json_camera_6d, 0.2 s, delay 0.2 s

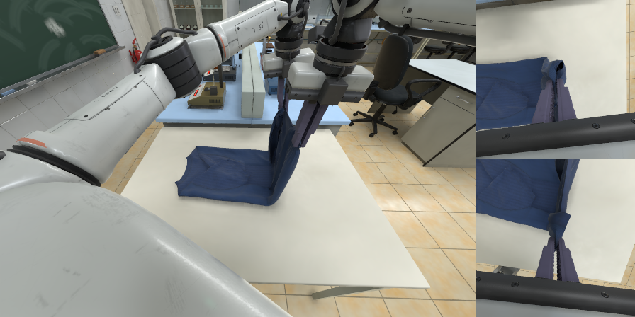R 152 -44 392, -4 65 75, 100 5 1, 6. L 155 -176 550, 14 63 77, 99 -7 -13, 7. Base. Head 32 46. Camera 1335, 0 -70 -72
{"right": {"position": [0.152, -0.044, 0.392], "rotation": [0.029, -0.754, 0.656, 0.999, 0.046, 0.008], "gripper": 0.006}, "left": {"position": [0.155, -0.176, 0.550], "rotation": [0.028, -0.776, 0.631, 0.989, -0.068, -0.128], "gripper": 0.007}, "base": [0.000, 0.000, 0.000], "head": [0.558, 0.801]}

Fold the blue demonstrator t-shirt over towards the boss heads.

{"right": {"position": [0.138, -0.043, 0.394], "rotation": [0.030, -0.757, 0.653, 0.999, 0.046, 0.008], "gripper": 0.007}, "left": {"position": [0.145, -0.175, 0.551], "rotation": [0.030, -0.790, 0.613, 0.985, -0.079, -0.151], "gripper": 0.008}, "base": [0.000, 0.000, 0.000], "head": [0.557, 0.801]}
